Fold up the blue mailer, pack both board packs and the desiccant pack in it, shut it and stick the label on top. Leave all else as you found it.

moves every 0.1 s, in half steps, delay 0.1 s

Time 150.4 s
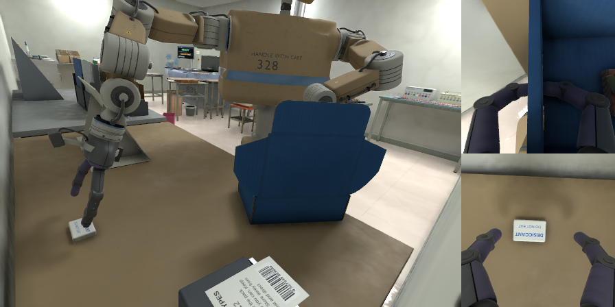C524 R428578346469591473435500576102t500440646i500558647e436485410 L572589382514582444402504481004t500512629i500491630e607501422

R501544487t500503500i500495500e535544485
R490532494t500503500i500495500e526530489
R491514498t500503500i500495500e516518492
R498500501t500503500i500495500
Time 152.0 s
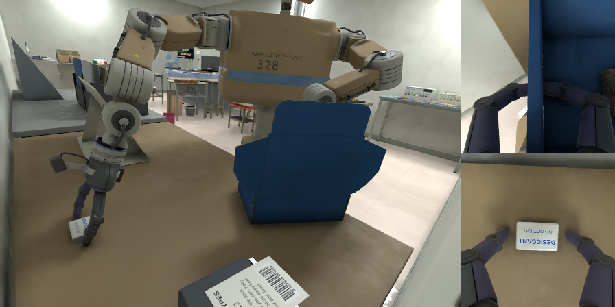C524 R428587343468591474436500577081t500449646i500547646e444493407 L572589382514582444402504481004t500512629i500491630e607501422

Ri500494501
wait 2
Ri500495500
Ri500495500
Ri500499500
Rt500506500i500495500
Rt500510500i500489500
Rt500512500i500485499
Rt500510500i500485499
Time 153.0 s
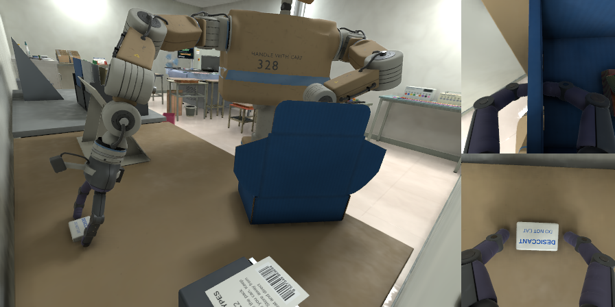C524 R428587343468591474436500576074t500453646i500543646e444493407 L572589382514582444402504481004t500512629i500491630e607501422

Rt500510499i500486498
Rt500511498i500488498
Rt500512498
Rt500511499i500488499
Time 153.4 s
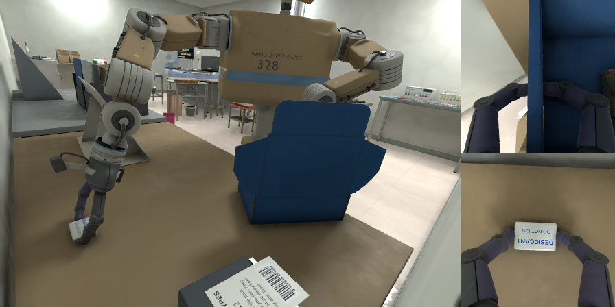C524 R428587343469591473436500576055t500460646i500532645e443493407 L572589382514582444402504481004t500512629i500491630e607501422

hold
Ri500488498
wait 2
R501492504
R503486503
R505476503
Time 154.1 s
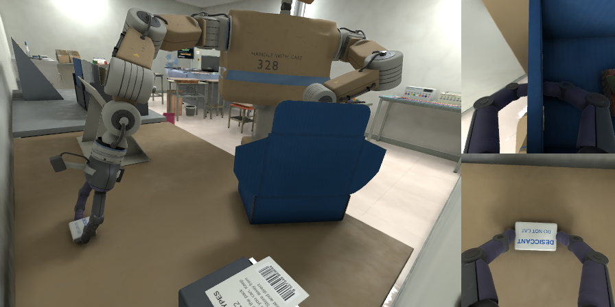C524 R428587343469591474436500576055t500461646i500532646e443493407 L572589382514582444402504481004t500512629i500491630e606501422

R505468505
R506456507
R511446510500498500500
R538442517504486501500
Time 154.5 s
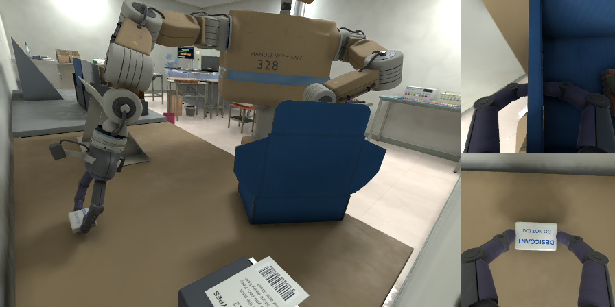C524 R429580343469591473435500576055t500461646i500533646e441488408 L572589382514582444402504481004t500512629i500491630e607501422

R567442526509472502500 Lt500489493i500518487
R593448534510462499500 Lt500488493i500520486
R607458538512460497500
R618464542509456496500
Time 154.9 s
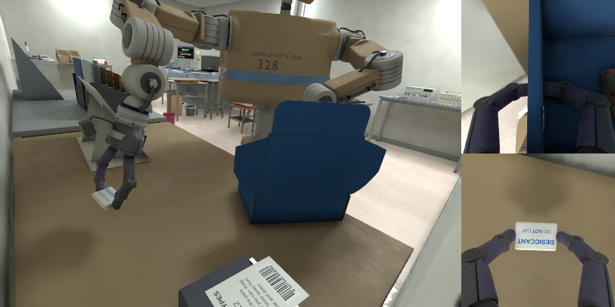C524 R444569349474593472421497561055t500461646i500533646e438480409 L572589382514582444402504481004t500512629i500491630e607501422

R619470543509456494500 Lt500489494i500518488
R621472543506454492500 Lt500488493i500519487
R621474543506452490500 Lt500488492i500520485
R622476541504452491500
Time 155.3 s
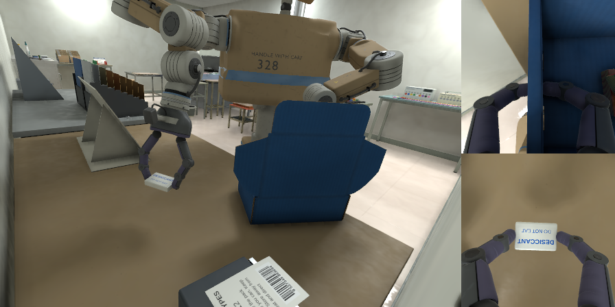C524 R468563357488595470405498532055t500461646i500533646e439475409 L572589382514582444402504481004t500512629i500491630e607501422

R620478539502452491500 Li500520486
R622476539500452492500e535484485
R619474537496452493500e543484483
R619474537495450495500e547488482
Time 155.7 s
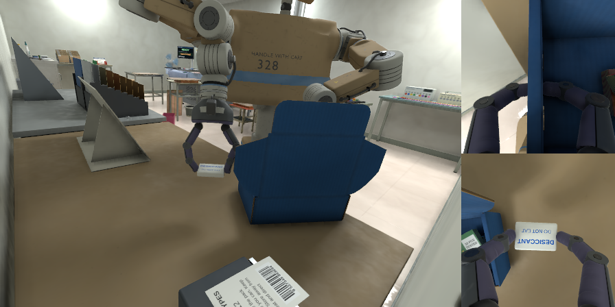C524 R494559366504595469400503498055t500461646i500533646e445472406 L572589382514582444402504481004t500512629i500491630e606501422

R623474534495450495500e555490482
R620478533493452498500e563492481 Lt500489494i500518488
R618484533492452500500e568496482 Lt500491495i500515490
R612494535492456500500e570502484 Lt500490494i500517488
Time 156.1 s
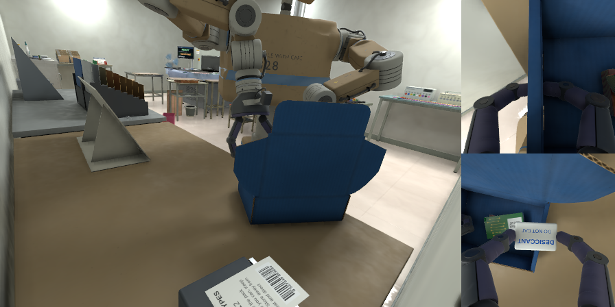C524 R519554373517593468408504462055t500461646i500533646e457469403 L572589382514582444402504481004t500512629i500491630e606501422

R595510531492462500500e563512488 Lt500491495i500515490
R566526524492470500500e551520491 Lt500490494i500517488
R537536513494478502500 Lt500491495i500515490
R517524508 Lt500490494i500517488
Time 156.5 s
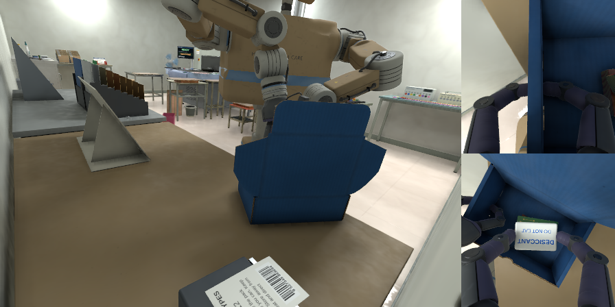C524 R537558379524592468420500440055t500461646i500533646e470470400 L572589382514582444402504481004t500512629i500491630e606501422

Lt500488493i500519487
Lt500488492i500520486
R499498502
hold
hold
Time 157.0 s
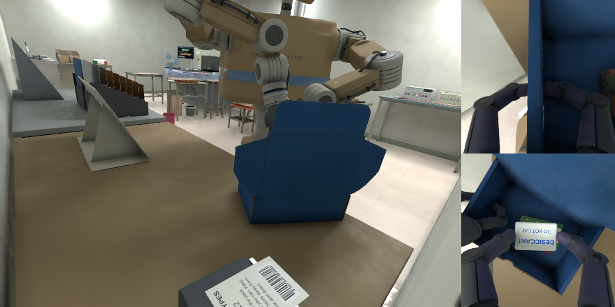C524 R538560379525591468422500437055t500461646i500533646e472473400 L572589382514582444402504481004t500512629i500491630e606501422

R499498502
hold
R499498502
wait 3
R498524499
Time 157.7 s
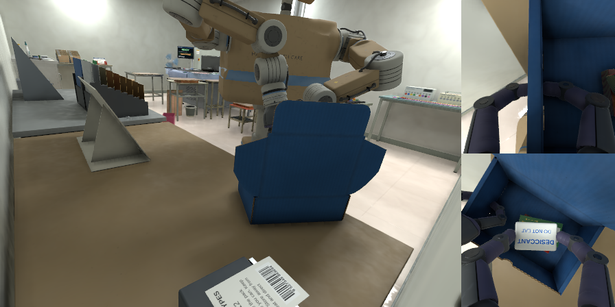C524 R537561379525591468422500438055t500461646i500533646e471473400 L572589382514582444402504481004t500512629i500491630e606501422

R495552495
R495566495
R498566499498498501500
R501554502
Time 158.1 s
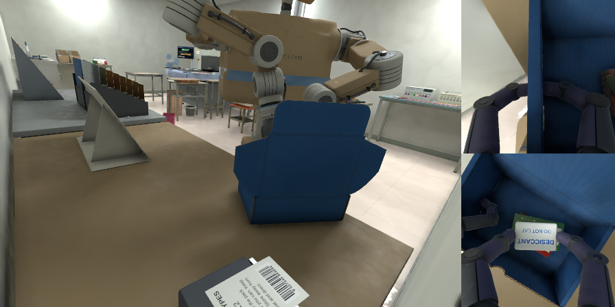C524 R536570378525592469422500438055t500461646i500533646e471480399 L572589382514582444402504481004t500512629i500491630e606501422

R501538504
R501518502
hold
Lt500491495i500515490
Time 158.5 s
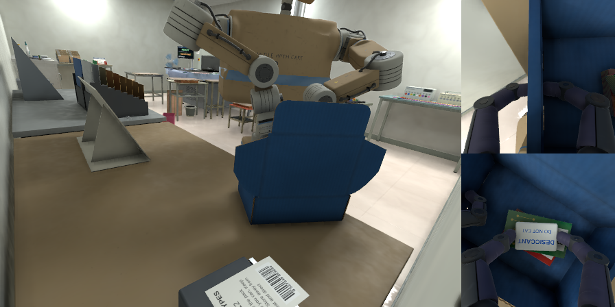C524 R537578378526591468422500437055t500462646i500533646e472486399 L572589382514582444402504481004t500512629i500491630e606501422

Lt500493496i500512492
R501498502500500500500 Lt500492495i500514491
hold
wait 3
R501496502
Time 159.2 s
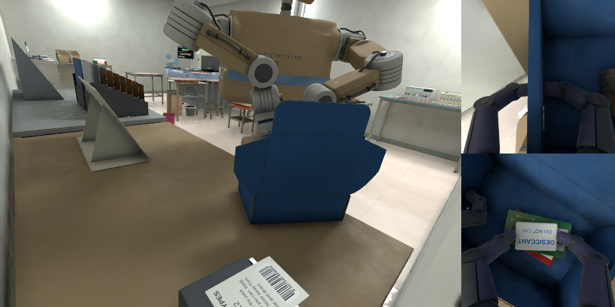C524 R537578378526591468422500437055t500461646i500533646e472486399 L572589382514582444402504481004t500512629i500491630e606501422

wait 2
Rt500508499
R501500504t500504500i500494499 Lt500490494i500516489
R501502504t500499500i500501500 Lt500489493i500518487
R499504504t500498500i500502500 Lt500488492i500520486
Rt500495500i500504500 Lt500489494i500518488
Rt500491500i500511500 Lt500488492i500520486
Rt500490500i500514501
Rt500490500i500515501
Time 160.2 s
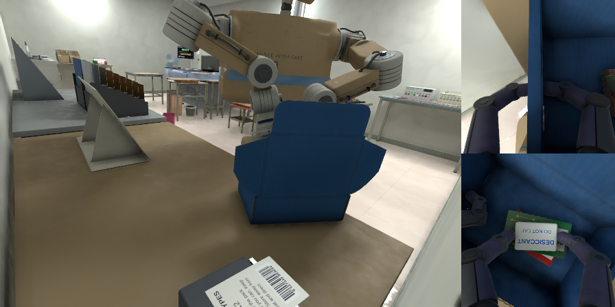C524 R537578378526591468422500437061t500458646i500535645e472486399 L572589382514582444402504481004t500512629i500491630e606501422

R499502502501500502500i500513501
Rt500502500i500512501
Rt500505500i500511500
Ri500508500
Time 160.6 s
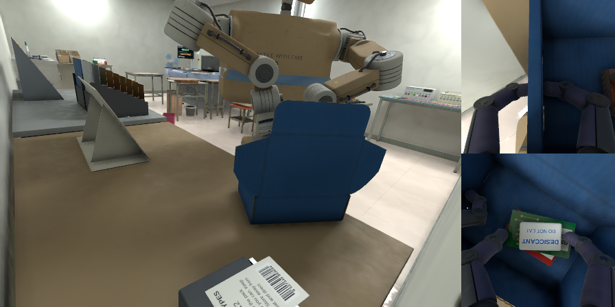C524 R537578378525591468423499437080t500449646i500546646e472486399 L572589382514582444402504481004t500512629i500491630e606501422

Ri500505500
R499496502t500503500i500496501
R499488502t500506500i500488500
R501472502t500509500i500483500
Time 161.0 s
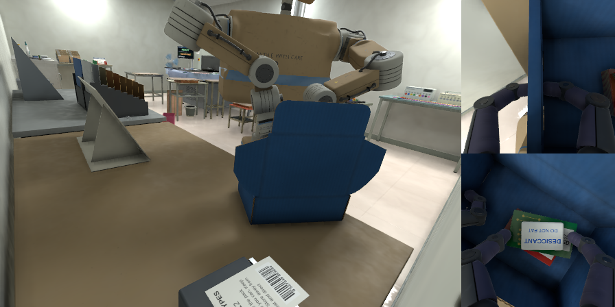C524 R537579378525591468423499437080t500453646i500550646e472486399 L572589382514582444402504481004t500512629i500491630e606501422

R501456504t500509500i500484499
R501438504t500496500i500504500
R502424501
R502422499505514495500
